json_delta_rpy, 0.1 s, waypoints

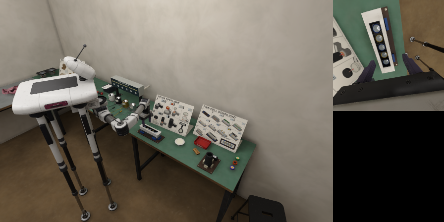R 603 -102 149, -2 -2 -100, -87 -49 2, 75. Base. Camera 198 -1441 1247, 34 75 -57, 91 -41 0

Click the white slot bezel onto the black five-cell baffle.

{"arm": {"position": {"x": -34.4, "y": -18.3, "z": 43.6}, "rotation": {"roll": 0.0, "pitch": 0.0, "yaw": 0.3}}, "base": {"forward": 0.3, "left": 0.4, "turn_left": 0.0}}
